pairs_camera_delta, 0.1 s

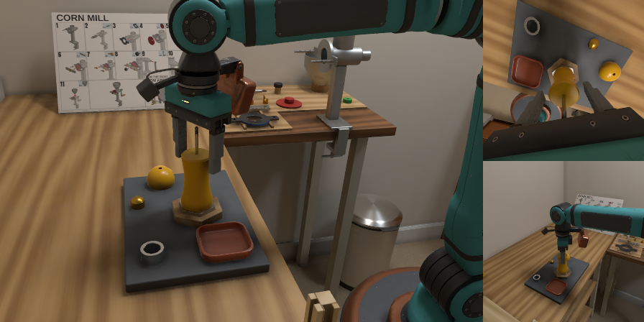R -76 -6 714, -5 89 45, -74 -33 58, 74. Camera 454, 4 -89 -45

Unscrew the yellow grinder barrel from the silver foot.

position x=+0 y=+0 z=+0 grip=-34
